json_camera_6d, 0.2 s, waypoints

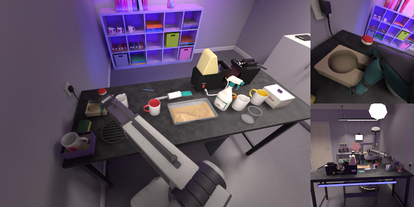R -382 27 943, -38 65 66, -12 -74 66, 93, tips 15 -13 120, 22 107 118, 4 105 122, -12 102 119, -29 99 100. Base. Camera 757, 0 -67 -74
{"arm": {"position": [-0.382, 0.027, 0.943], "rotation": [-0.919, -0.169, -0.355, -0.119, -0.742, 0.660], "gripper": 0.093, "thumb": [0.015, -0.013, 0.120], "index": [0.022, 0.107, 0.118], "middle": [0.004, 0.105, 0.122], "ring": [-0.012, 0.102, 0.119], "little": [-0.029, 0.099, 0.100]}, "base": [0.000, 0.000, 0.000]}

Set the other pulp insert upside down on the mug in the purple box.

{"arm": {"position": [-0.361, -0.070, 0.895], "rotation": [-0.968, 0.127, -0.215, -0.217, -0.853, 0.474], "gripper": 0.089, "thumb": [0.014, -0.008, 0.121], "index": [0.021, 0.101, 0.120], "middle": [0.004, 0.105, 0.122], "ring": [-0.012, 0.100, 0.120], "little": [-0.029, 0.099, 0.099]}, "base": [0.000, 0.000, 0.000]}
